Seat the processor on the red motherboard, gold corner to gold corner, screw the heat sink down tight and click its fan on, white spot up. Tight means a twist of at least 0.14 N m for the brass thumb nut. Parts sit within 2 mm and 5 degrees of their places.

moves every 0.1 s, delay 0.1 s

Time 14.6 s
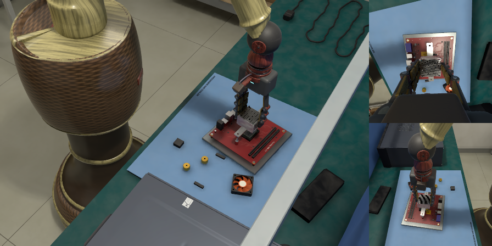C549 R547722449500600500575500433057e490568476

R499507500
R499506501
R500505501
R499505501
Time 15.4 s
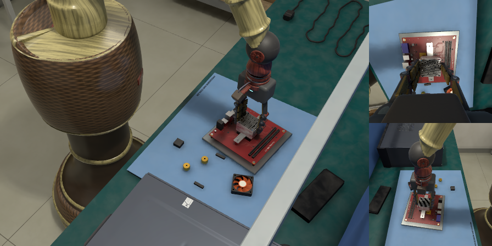C549 R547728448500600500575500434057e493572474

hold
R499500500500500500511
hold
hold
hold
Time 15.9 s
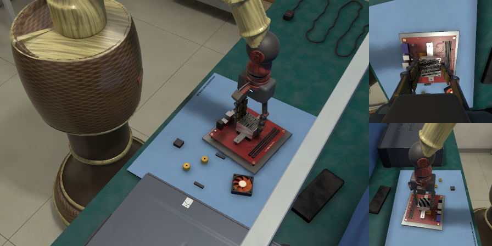C549 R547728448500600501575500434057e493573474

hold
R499498501
hold
hold
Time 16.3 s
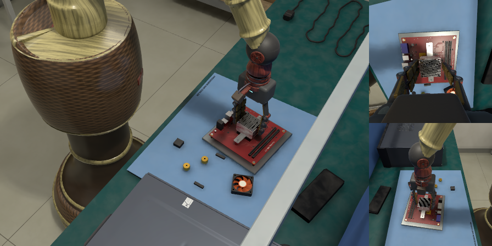C549 R547729448500600501575500433068e493573474

hold
hold
R499490500
R498480500
R496469498500498500500
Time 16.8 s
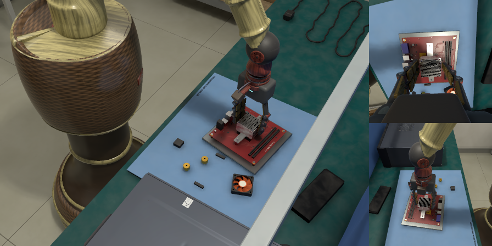C549 R547728449500600501575500433068e492572474

R492468496500495500465
R484477490499488500500
R474490483500480501500
R463497474500471501500
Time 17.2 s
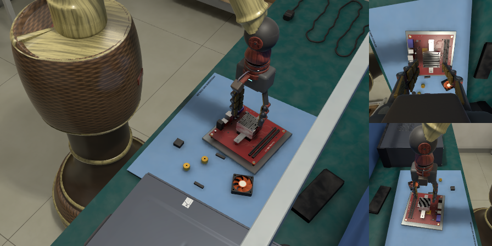C549 R544717447501600500580500440068e486564475

R454500469500465501500
R450505467499462500500
R451513468499463500500
R459524474499470501500
